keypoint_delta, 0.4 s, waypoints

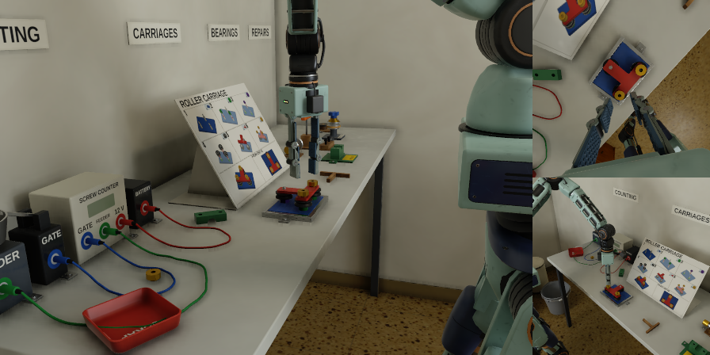R 80 288 1085, 1 100 1, 83 -1 55, 40. Base. Camera 1206, -1 28 96, 100 3 0

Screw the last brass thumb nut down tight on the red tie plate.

R499486500523500481481499520 B500500500
